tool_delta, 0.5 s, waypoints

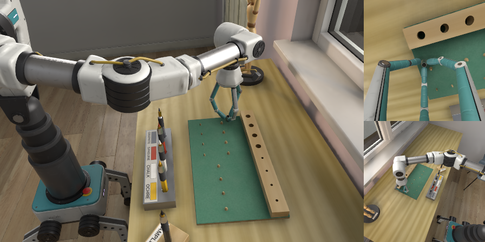R 112 643 760, 0 100 0, -69 0 -72, 15, tips 0 -16 198, 12 7 198, -11 6 198. Base. Camera 1411, -5 65 76, 100 8 0

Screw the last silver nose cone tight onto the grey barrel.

R500500506500500500485t500507500i492495499m508495499 B500500500
